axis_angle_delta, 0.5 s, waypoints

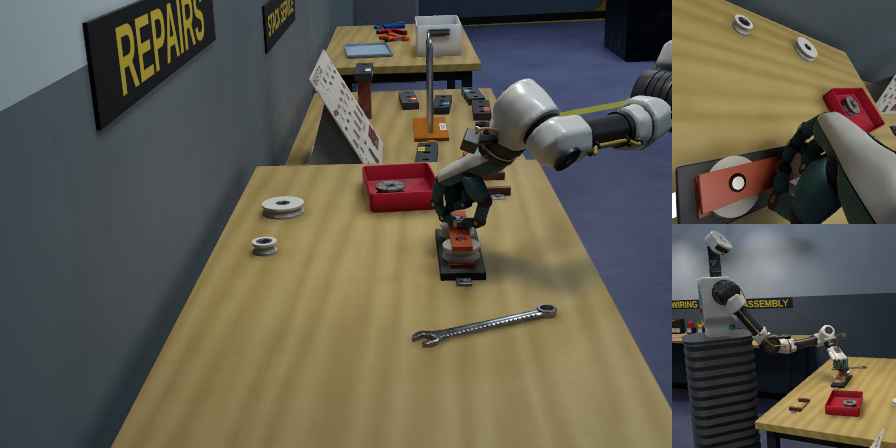R 523 -345 46, 1 1 -100, 5 -100 -1, 4, tips 18 33 106, 19 59 108, 6 44 63, -10 41 57, -21 41 51. Base. Camera 1541 541 534, -62 -71 -33, -75 66 -4

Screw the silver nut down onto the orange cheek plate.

position: 0.0 0.0 0.0; rotation: -0.05 0.03 -1.00 17.7; gripper: 0.0; thumb: 0.1 0.7 -0.4; index: 0.1 -0.9 -0.5; middle: 0.0 0.1 0.0; ring: 0.0 0.1 -0.1; little: 0.0 0.1 0.0
base: 0.0 0.0 0.0
